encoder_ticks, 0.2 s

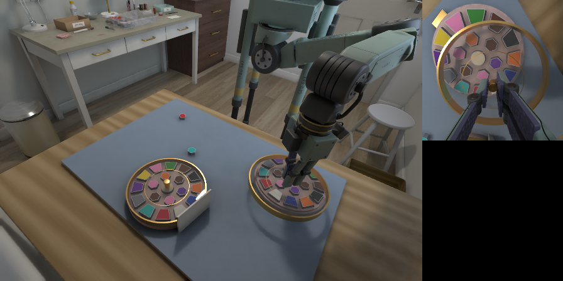R joints -78 113 87 101 68 88 -156, 674 207 866, 1 1 -100, 74 68 1, 13. Torso joints 551. Base. Camera 1069 176 1257, -68 -32 -66, -47 88 7
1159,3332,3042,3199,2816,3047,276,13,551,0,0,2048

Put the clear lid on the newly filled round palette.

1090,3324,3018,3270,2816,3048,270,3,551,0,0,2048
